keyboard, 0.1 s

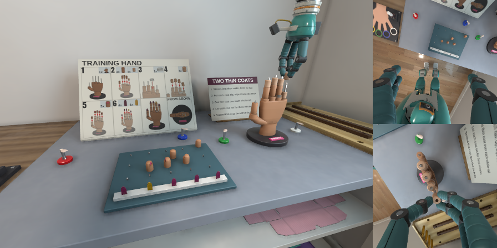R 321 35 520, 0 100 5, 9 -5 99, 5, tips 0 -11 145, 12 13 146, -12 10 146. L -95 -143 228, 0 100 0, 88 0 47, 126, tips 0 75 145, 12 -74 147, -12 -74 147. Base. Head -28 22. Camera 263, 0 38 93, 100 0 0

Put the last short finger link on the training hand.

R> x5
